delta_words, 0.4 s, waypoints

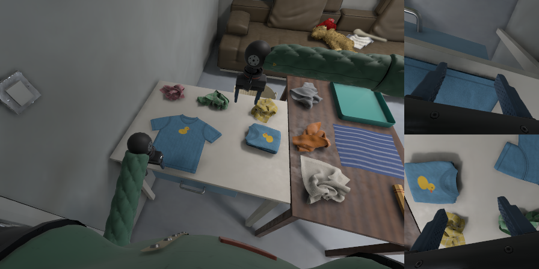R 190 535 579, 1 100 0, -99 1 17, 75. L -223 752 377, 3 100 9, -98 1 19, 71. Base. Head 6 53. Camera 1562, 0 81 59, 100 0 0

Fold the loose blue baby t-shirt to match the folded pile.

R left 95 down 46 away 36 tipaway 1 cw 1 close 7 L left 6 away 18 tipaway 1 cw 1 close 9 B500500500
